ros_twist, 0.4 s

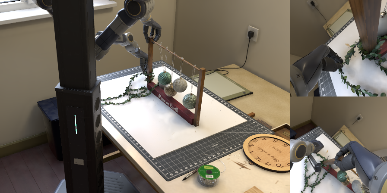R 414 -196 350, -6 5 -100, 80 -59 -8, 4, tips 15 36 123, 21 48 123, 3 62 126, -13 50 121, -28 52 109. L 508 -163 115, -5 -3 -100, -57 82 0, 0, tips 16 -36 126, 23 -50 126, 3 -50 125, -13 -47 121, -28 -49 109. Camera -1387 -538 1088, 84 17 -51, 21 -98 3

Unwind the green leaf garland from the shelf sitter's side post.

right_twist: {linear: {x: 0.000, y: 0.000, z: 0.000}, angular: {x: 0.00, y: 0.00, z: 0.00}}
right_gripper: {position: 0.000}
right_thumb: {thumb_x: 0.000, thumb_y: 0.000, thumb_z: 0.000}
right_index: {index_x: 0.000, index_y: 0.000, index_z: 0.000}
right_middle: {middle_x: 0.000, middle_y: 0.000, middle_z: 0.000}
right_ring: {ring_x: 0.000, ring_y: 0.000, ring_z: 0.000}
right_little: {little_x: 0.000, little_y: 0.000, little_z: 0.000}
left_twist: {linear: {x: 0.046, y: 0.067, z: 0.027}, angular: {x: 0.12, y: -0.14, z: 0.41}}
left_gripper: {position: 0.000}
left_thumb: {thumb_x: 0.000, thumb_y: 0.000, thumb_z: 0.000}
left_index: {index_x: 0.000, index_y: 0.000, index_z: 0.000}
left_middle: {middle_x: 0.000, middle_y: 0.000, middle_z: 0.000}
left_ring: {ring_x: 0.000, ring_y: 0.000, ring_z: 0.000}
left_little: {little_x: 0.000, little_y: 0.000, little_z: 0.000}
